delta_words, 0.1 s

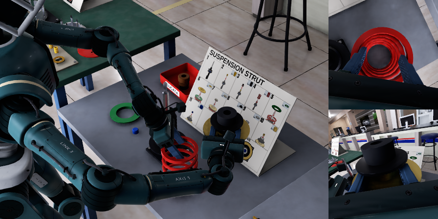R 134 940 1089, 19 0 98, 98 0 -19, 54. L 2 1114 1186, 48 88 -1, -3 1 -100, 67. Base. Camera 2022, -3 63 78, 100 4 0

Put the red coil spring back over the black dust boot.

R left 3 up 4 tipaway 0 close 12 L left 1 up 59 away 3 tipright 1 open 16 B500500500
